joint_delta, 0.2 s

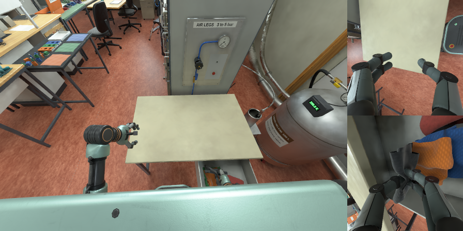R joints -44 9 97 -5 -19 -162, 239 -301 735, 56 -6 -82, -82 9 -57, 0, tips 0 -8 146, 12 5 147, -12 4 147. L joints -11 6 132 20 -95 5, 416 189 999, 40 -26 -88, -91 0 -41, 55, tips 0 36 145, 12 -35 146, -12 -36 146. Torso joints 841. Base. Head -3 55. Camera 123 -4 1591, 57 -3 -82, -5 -100 0

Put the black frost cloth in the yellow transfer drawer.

R496492459473549520500t500525485i500481490m500478488 L500500500500500500501t500500500i500500500m500500500 B500500500 E499500
